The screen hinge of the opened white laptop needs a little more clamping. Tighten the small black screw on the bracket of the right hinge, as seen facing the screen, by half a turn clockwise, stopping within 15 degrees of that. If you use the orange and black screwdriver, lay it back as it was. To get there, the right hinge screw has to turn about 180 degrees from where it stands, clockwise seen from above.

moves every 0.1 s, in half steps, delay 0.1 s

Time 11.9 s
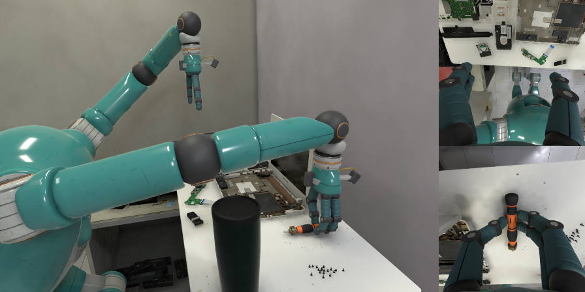C518 R552606401493600498519500402013t500485646i512515647m488514648e486551376 L477541487500600500520500402126t500575645i512426647m488426647e428519530

Rt500520490i500487494m500485493
Rt500528485i500482491m500479490
Rt500526486
Ri500481492
hold
R500498500
R494484500500502494500
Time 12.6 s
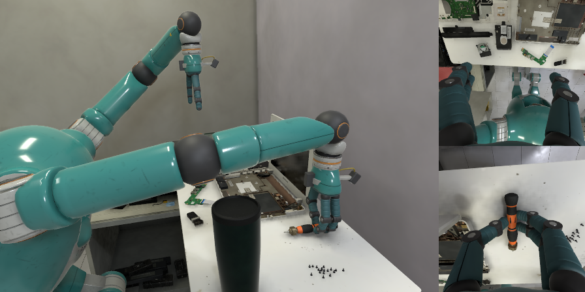C518 R552606401493600499519500402009t500487645i512514646m488513646e486551376 L477541487500600500520500402126t500575645i512426647m488426647e428519530

R488468500502506488500
R484456500503512480500
R482452504503516474500
R480450507503518470500
R478454509503518470500
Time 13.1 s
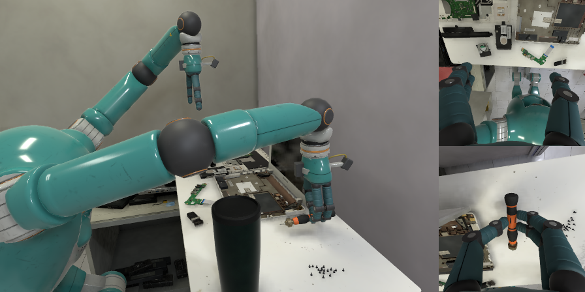C518 R549596402510599500509499400009t500487645i512514646m488513646e482536357 L477541487500600500520500402126t500575645i512426647m488426647e428519530

R480458513503518470500
R480462517501518468500
R481466520499518468500e485480478
R483468522497520470500e496500488
R485474524495520470500e502506500
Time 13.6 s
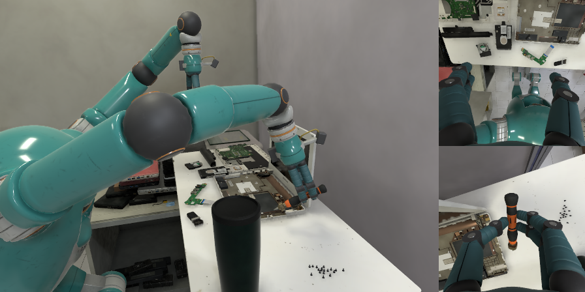C518 R544584406539592496492499400009t500487645i512514646m488513646e477529349 L477541487500600500520500402126t500575645i512426647m488426647e428518530

R485476526495518470500e504502510
R487478526495518470500e505500520
R487482528493520468500e507500530
R489488530491520470500
R491490530491518470500
